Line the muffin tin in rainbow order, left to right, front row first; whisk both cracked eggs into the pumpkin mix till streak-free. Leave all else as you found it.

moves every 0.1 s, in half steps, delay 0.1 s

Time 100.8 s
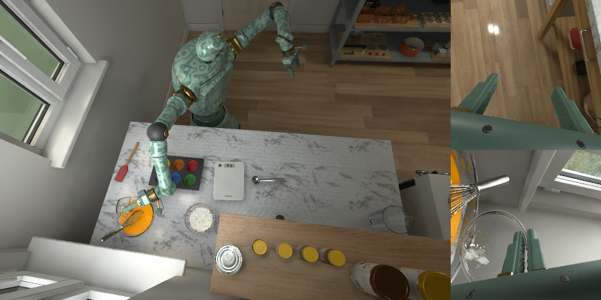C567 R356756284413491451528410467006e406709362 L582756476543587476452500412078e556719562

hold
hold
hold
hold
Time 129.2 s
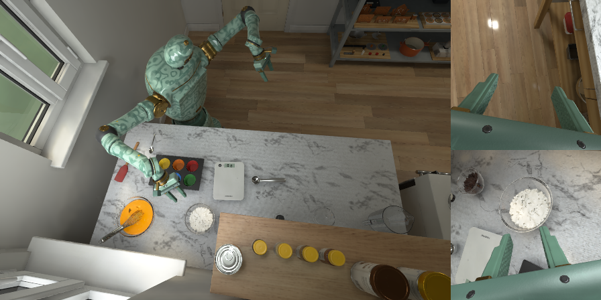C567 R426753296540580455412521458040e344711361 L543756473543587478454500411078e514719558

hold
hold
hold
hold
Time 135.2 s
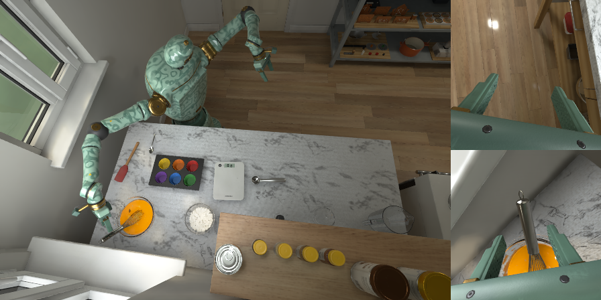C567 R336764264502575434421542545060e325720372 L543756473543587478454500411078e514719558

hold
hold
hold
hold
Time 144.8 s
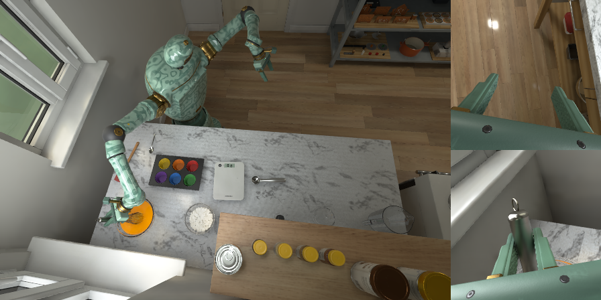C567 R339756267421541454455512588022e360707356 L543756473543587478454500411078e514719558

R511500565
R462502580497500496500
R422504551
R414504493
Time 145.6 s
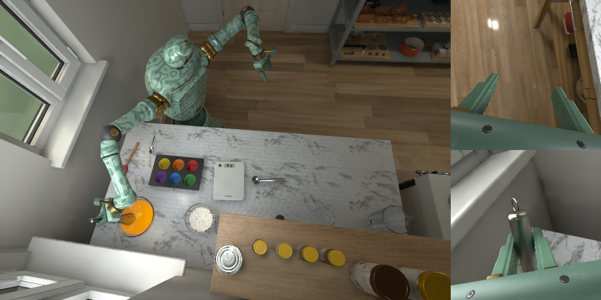C567 R329756265421541454455512588022e355710357 L543756473543587478454500411078e514719558

R591498514
R567498562
R522498588
R466504579
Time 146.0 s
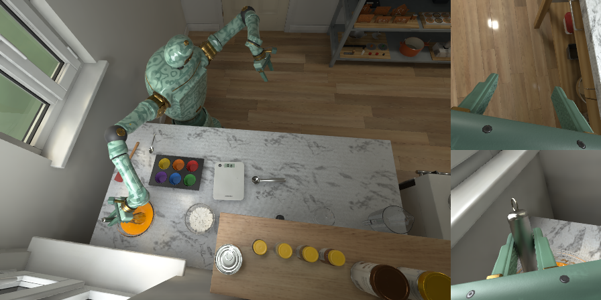C567 R341755275421539452454514588022e358702360 L543756473543587478454500411078e514719557

R428508548
R418506491
R436500442
R487500415
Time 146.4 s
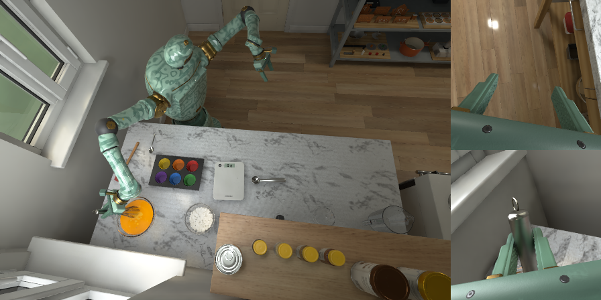C567 R327756275422541454455513588022e350704363 L543756473543587478454500411078e514719558

R540498418
R579498459
R592500508
R566498558
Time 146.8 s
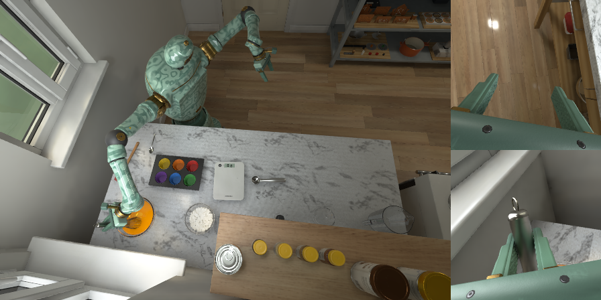C567 R339756266421540453454512588022e360709356 L543756473543587478454500411078e514719558

R521500582e473452540
R465506573
R425510542
R414506487
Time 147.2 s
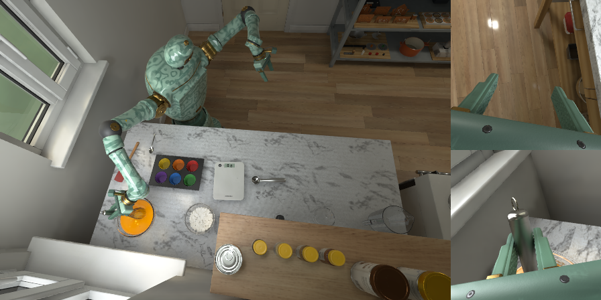C567 R335756279422541453454514588022e351702364 L543756473543587478454500411078e514719558

R429502439
R483500414
R534498419
R571500460
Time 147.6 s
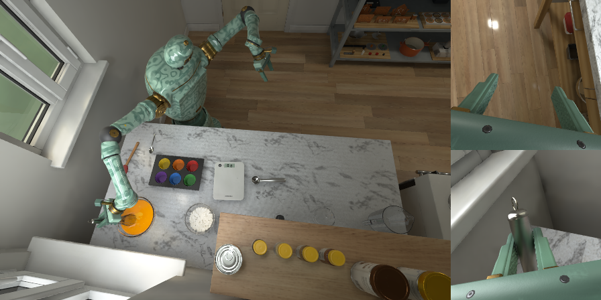C567 R330756264421542454455512588022e355712356 L543756473543587478454500411078e514719558

R584498509
R562498558
R517498584
R460502578
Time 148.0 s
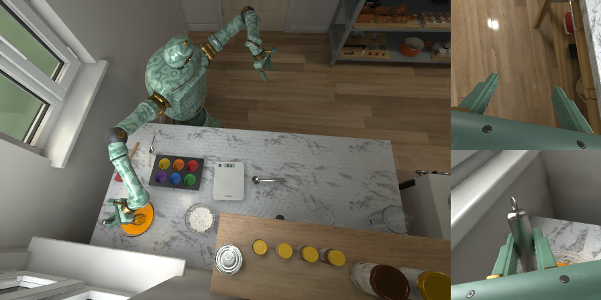C567 R341756273421539452453513588022e357705359 L543756473543587478454500411078e514719557

R419504547
R410502494
R430500445
R483498419
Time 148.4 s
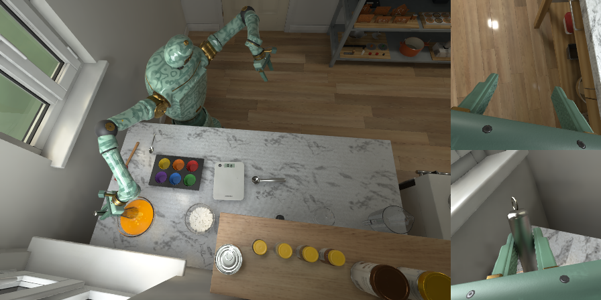C567 R326756273422541454454513588022e348706362 L543756474543587478454500411078e514719558

R536498425
R574498466
R589498515
R567498562
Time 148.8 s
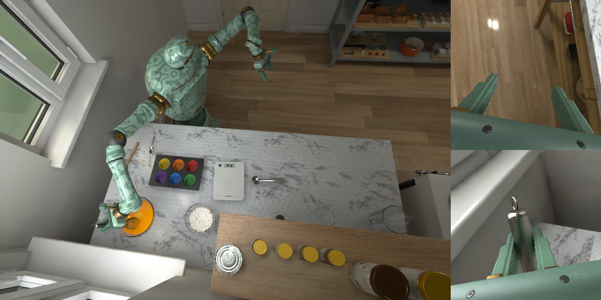C567 R338756265421540453454513588022e357710356 L543756473543587478454500411078e514719558

R520498588
R462500582
R424502548
R416502493
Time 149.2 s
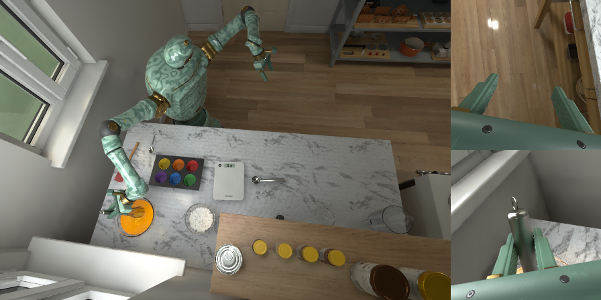C567 R333756280422541453454513588022e349702365 L543756473543587478454500411078e514719558

R438500444
R489500417
R540498420
R578500461
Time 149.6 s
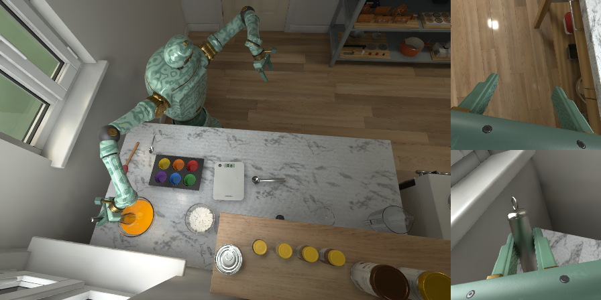C567 R330756266421541454455512588022e352711357 L543756473543587478454500411078e514719558

R592500508
R566498558
R521498584
R465504573
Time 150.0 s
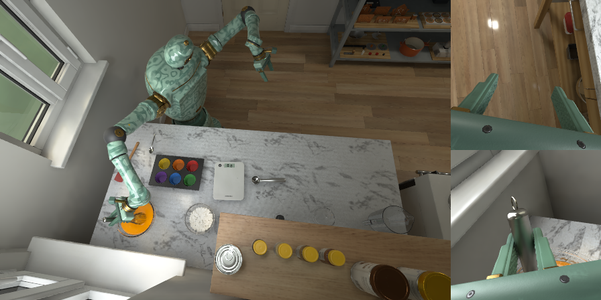C567 R342755275421539452454514588022e356704360 L543756473543587478454500411078e514719557

R427506542
R416504487
R433502438
R484500413
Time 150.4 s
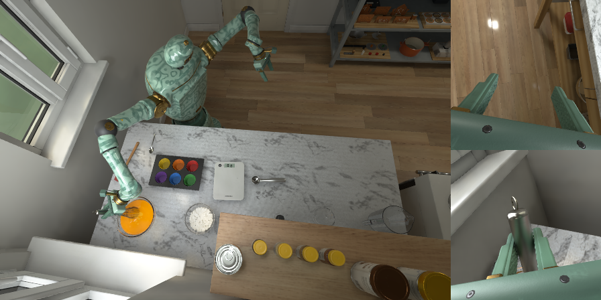C567 R328756274422542454455513588022e348706362 L543756474543587478454500411078e514719558

R533500417
R573500460
R586500507
R562498554e504464518
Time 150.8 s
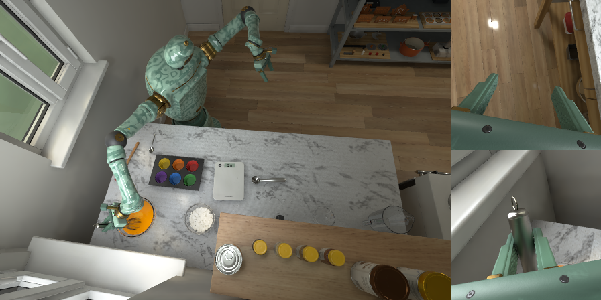C567 R339756265421541453454512588022e358711355 L543756473543587478454500411078e514719558

R519498582
R461502574
R419504545
R412502489
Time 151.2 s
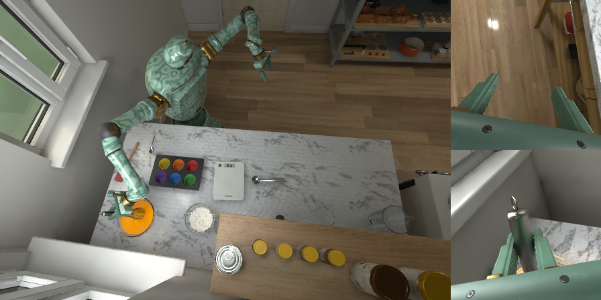C567 R334756278422541453454513588022e348704364 L543756473543587478454500411078e514719558

R432500442
R483500418
R532498423
R572498464
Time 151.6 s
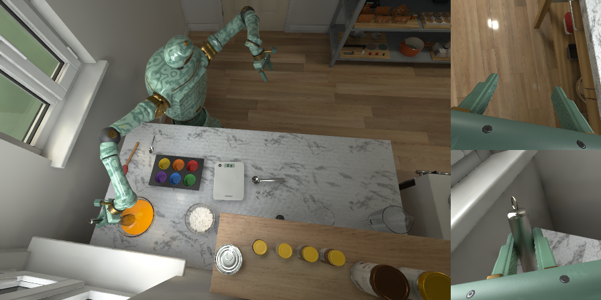C567 R329756264421541454455512588022e352714356 L543756473543587478454500411078e514719558

R586500513
R562498560
R518498588
R460498580
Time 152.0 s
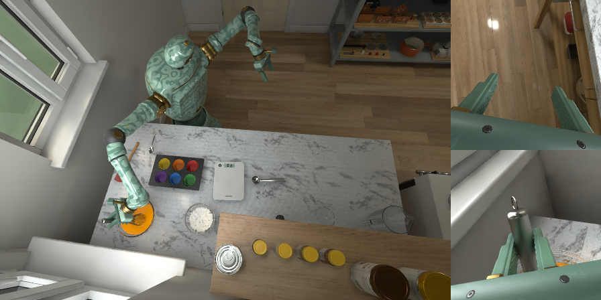C567 R341756274422540452453513588022e353707360 L543756473543587478454500411078e514719558

R422500549
R414502493
R437500452
R500500452e528520470
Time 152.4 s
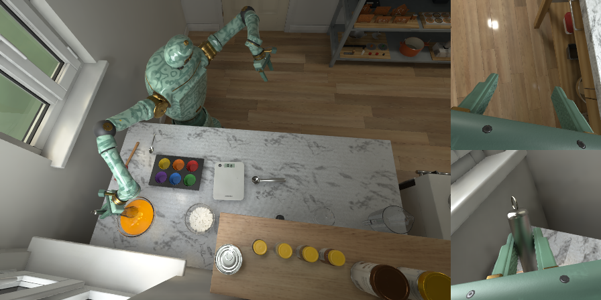C567 R326757275422541454455513588022e345707363 L543756473543587478454500411078e514719558

R557498476e549498473
R558498494
R524500499
R500500500
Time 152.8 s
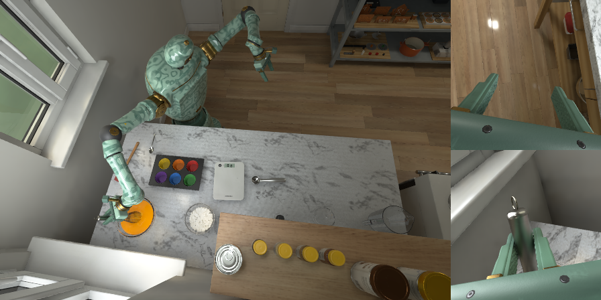C567 R334756272421541453454513588022e352707360 L543756473543587478454500411078e514719558

hold
hold
hold
hold
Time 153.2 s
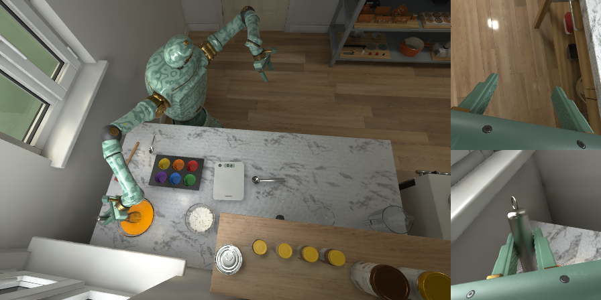C567 R334756272422541453454513588022e352707360 L543756473543587478454500411078e514719558

hold
R528498482
R553498475
R547500516
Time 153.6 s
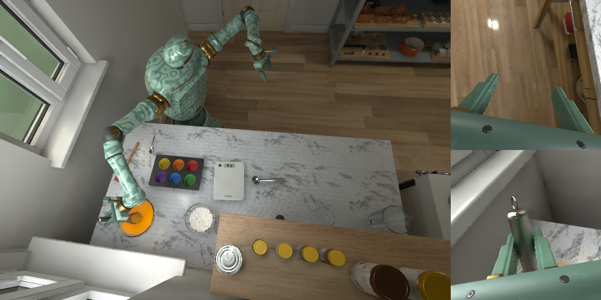C567 R339756269421541454455513588022e356709357 L543756473543587478454500411078e514719558

R515498567
R464502577
R426504548
R418504489
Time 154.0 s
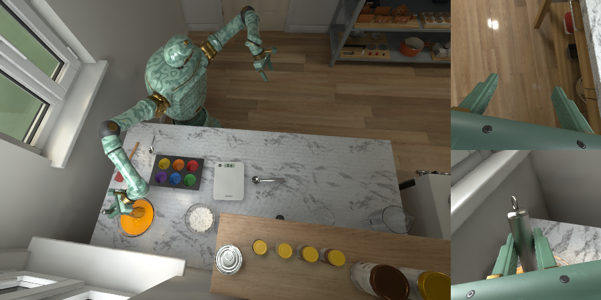C567 R335756280422541453454513588022e349702365 L543756474543587478454500411078e514719558

R436500440
R487500415
R538498418
R575500460
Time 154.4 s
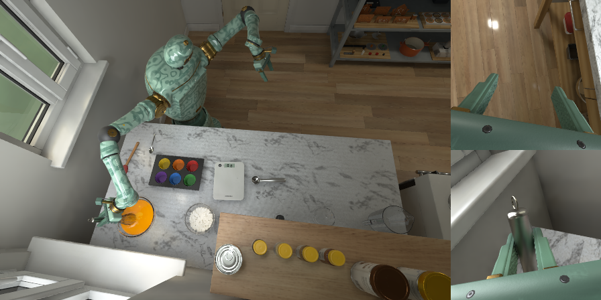C567 R331756265421541454455512588022e353712357 L543756473543587478454500411078e514719558

R588500507
R564498556
R519498582
R463504573
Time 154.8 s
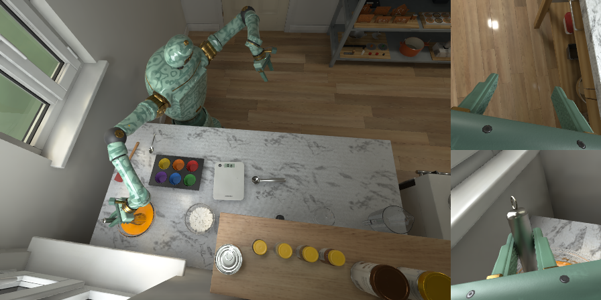C567 R342756273421539452454513588022e355706359 L543756473543587478454500411078e514719557

R421506543
R412504487
R432500440
R483498416
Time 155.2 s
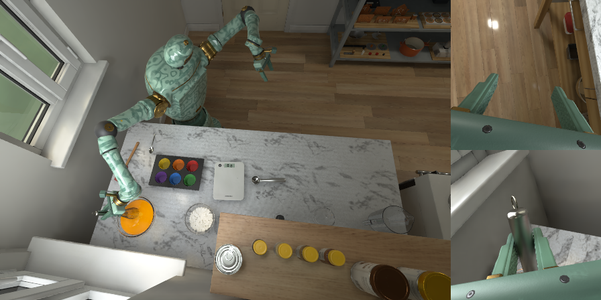C567 R327756273422541454455513588022e347708362 L543756474543587478454500411078e514719558

R532498421
R570500463
R584500511
R562496558
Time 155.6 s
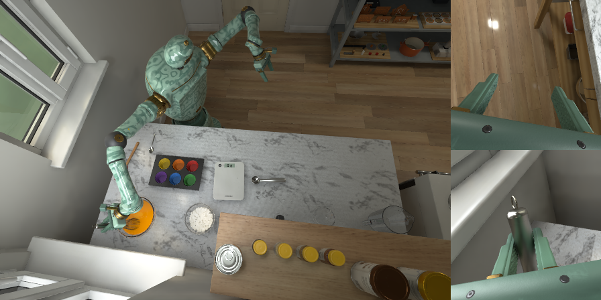C567 R338756264421540453454512588022e357712355 L543756473543587478454500411078e514719558

R517498586
R458500580
R418500549
R410500494
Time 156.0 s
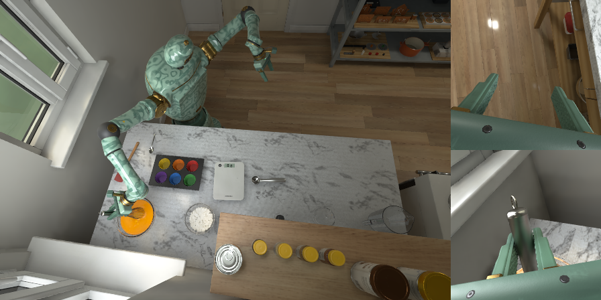C567 R333756279422541453454513588022e347704364 L543756473543587478454500411078e514719558

R432500444
R485500419e532546453
R536500425e562540447
R578498465
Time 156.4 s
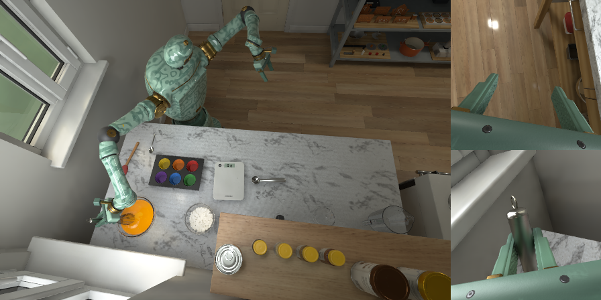C567 R328756265421541454455512588022e352712357 L543756473543587478454500411078e514719558

R591498514
R567498562
R520498588
R462498580
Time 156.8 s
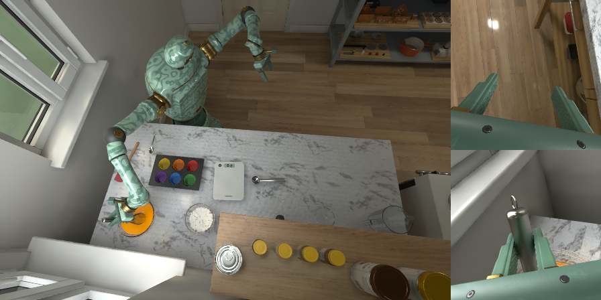C567 R341756275421540452454513588022e355705360 L543756473543587478454500411078e514719557

R424502548
R418502491
R438500442
R489500415
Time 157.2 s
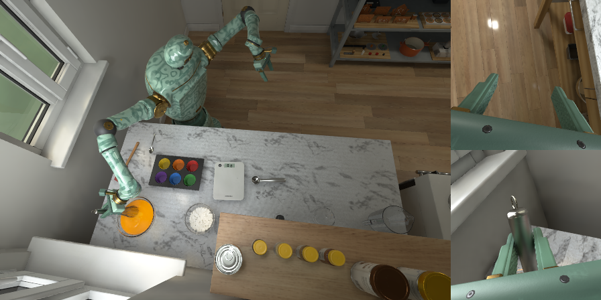C567 R327756275422541454454513588022e347706363 L543756473543587478454500411078e514719558

R540500418
R578500461
R590500510
R566498556
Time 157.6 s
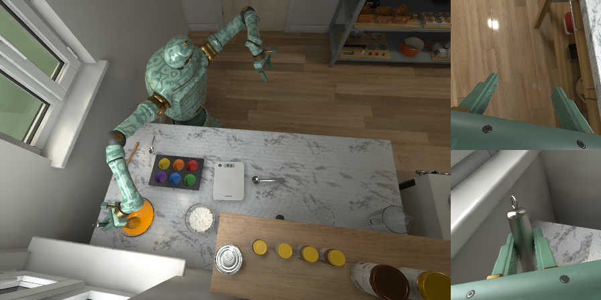C567 R339756266421540453454513588022e357710356 L543756473543587478454500411078e514719558

R521498582
R463502573
R423506542
R415504485
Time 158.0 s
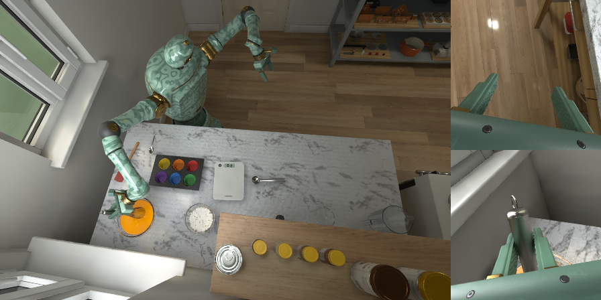C567 R335756279422541453454513588022e349703364 L543756473543587478454500411078e514719558

R433500438
R484500413
R534498419
R571500460
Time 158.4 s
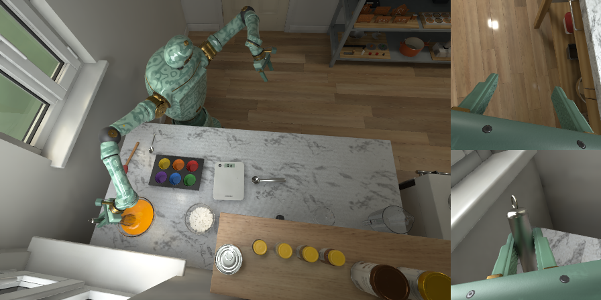C567 R330756265421541454455512588022e353713356 L543756473543587478454500411078e514719558

R586500507
R560498557
R517498584
R458500576
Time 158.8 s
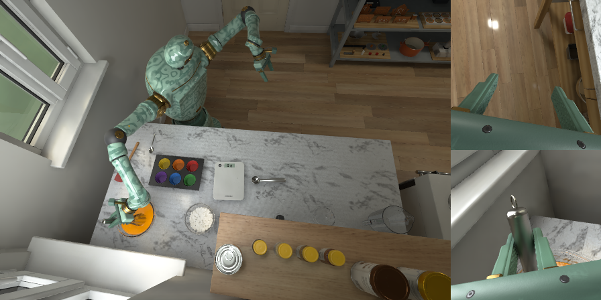C567 R341756273422540452453513588022e355706359 L543756473543587478454500411078e514719557

R417500545
R410502490
R432502442
R483500419e532546453
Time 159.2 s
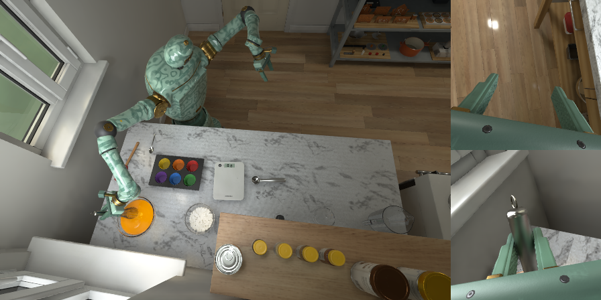C567 R326756273422541453454513588022e346708362 L543756473543587478454500411078e514719558

R534498425
R574498466
R586500513
R562498560
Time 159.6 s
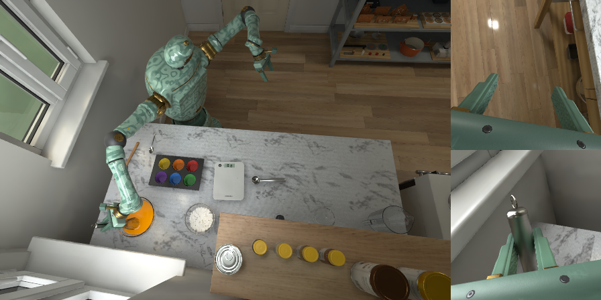C567 R338756265421540453454513588022e357711356 L543756473543587478454500411078e514719558

R518498588
R460498582
R422500549
R416502493
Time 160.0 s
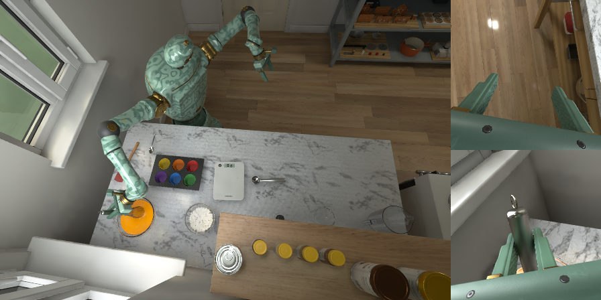C567 R333756280422541453454513588022e348703365 L543756473543587478454500411078e514719558

R436502444
R487500419
R538498422
R578498463
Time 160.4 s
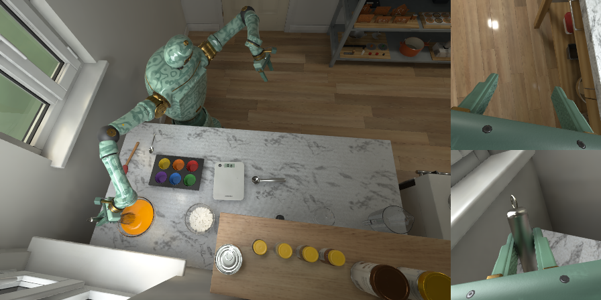C567 R329756266421541454455512588022e351712357 L543756473543587478454500411078e514719558

R592500510
R568498558
R521498584
R464500575
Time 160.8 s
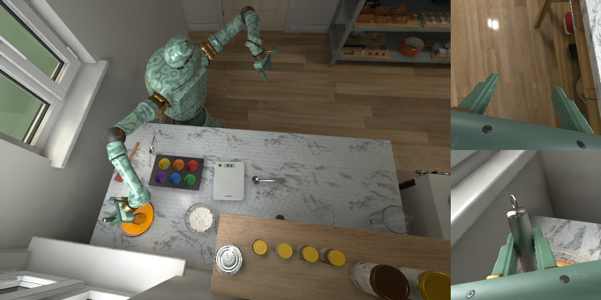C567 R342756275421539452454513588022e354705360 L543756473543587478454500411078e514719557

R425504544
R418504487
R435500438
R486498413
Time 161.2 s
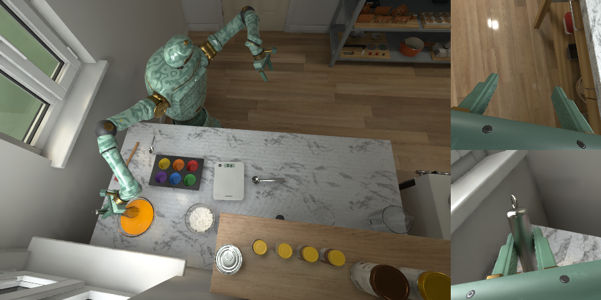C567 R328756274422541454455513588022e347707362 L543756473543587478454500411078e514719558

R531498415
R534500449
R514500482
hold
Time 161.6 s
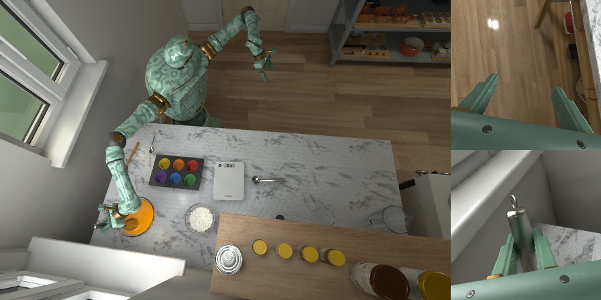C567 R332756263421541453454512588022e354714355 L543756473543587478454500411078e514719558

hold
hold
hold
hold
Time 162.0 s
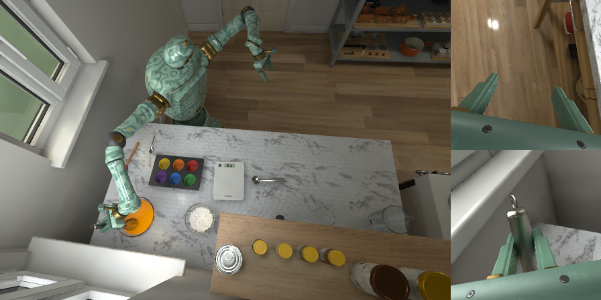C567 R332756263422541453454512588022e354714355 L543756473543587478454500411078e514719558

hold
R540498511
R576498526
R564498560
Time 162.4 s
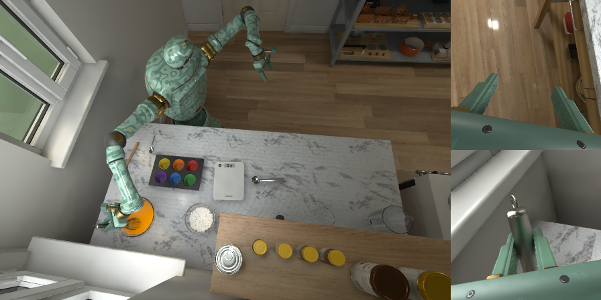C567 R339756265421540453454512588022e357712355 L543756473543587478454500411078e514719558

R519498582
R457502574
R417504543
R410502490
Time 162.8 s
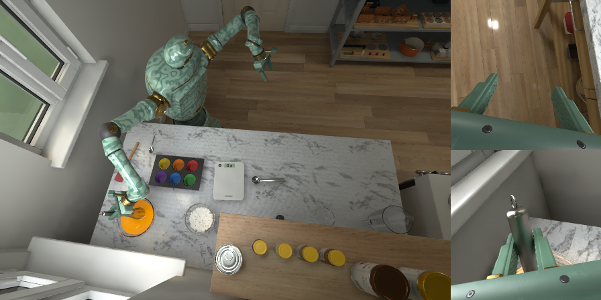C567 R335756278422541453454513588022e348704363 L543756473543587478454500411078e514719558

R430500443
R481500416e534548453
R532500421e564542447
R572498462
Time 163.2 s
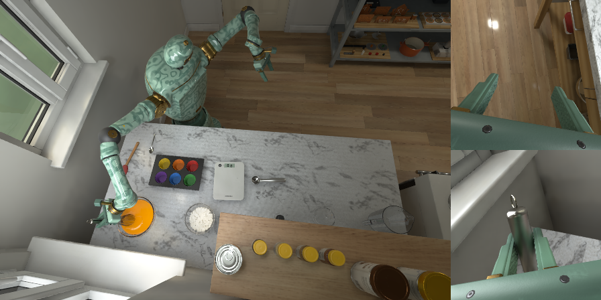C567 R329756264421541454455512588022e353713356 L543756473543587478454500411078e514719558

R586500513
R560498561
R516498589
R456498580
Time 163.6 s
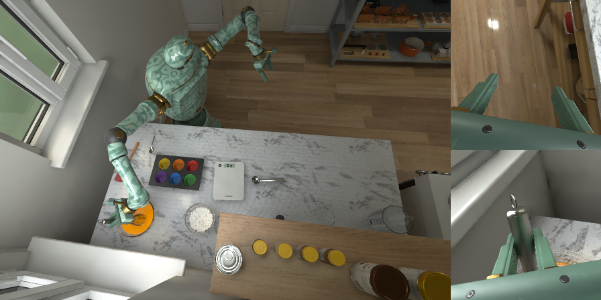C567 R341756273422540452453513588022e355705360 L543756473543587478454500411078e514719558

R418500549
R410502494
R432500446
R485500419
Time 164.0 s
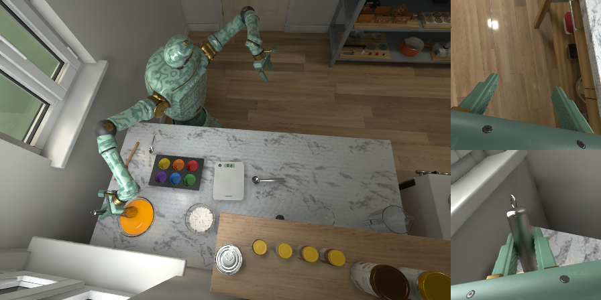C567 R326756274422541454454513588022e347707363 L543756473543587478454500411078e514719558

R538500424
R576500466
R591498514
R566496560
